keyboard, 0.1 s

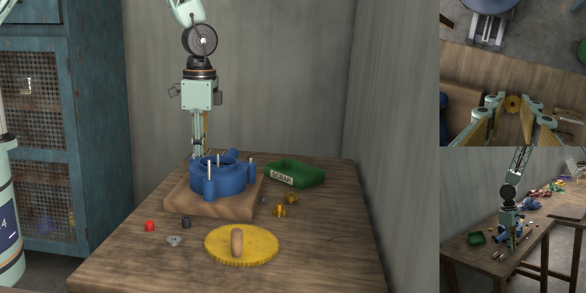R -54 379 1063, 0 100 0, 12 0 99, 28. Base. Camera 407, 0 30 95, 100 -1 0

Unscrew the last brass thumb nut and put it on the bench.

> z15
